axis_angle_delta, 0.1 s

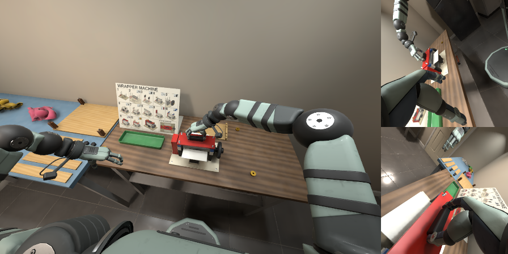R 515 55 162, -2 -3 -100, -2 100 -3, 64, tips 13 3 104, 20 79 105, 5 79 105, -9 36 47. L 295 392 187, 0 1 -100, -43 91 1, 81, tips 13 9 104, 20 -88 105, 5 -88 105, -8 -34 55. Base. Camera 131 17 685, 65 12 -75, 18 -98 0

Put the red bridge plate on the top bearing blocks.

right position: -0.1 0.0 -0.3; rotation: -0.02 -0.28 0.96 0.1; gripper: 4.9; thumb: 0.1 3.8 -0.7; index: -0.1 -2.1 0.0; middle: -0.1 -1.7 -0.2; ring: 0.0 0.0 0.0
left position: 0.0 0.0 0.0; thumb: 0.0 0.0 0.0; index: 0.0 0.0 0.0; ring: 0.0 0.0 -0.1
base: 0.0 0.0 0.0
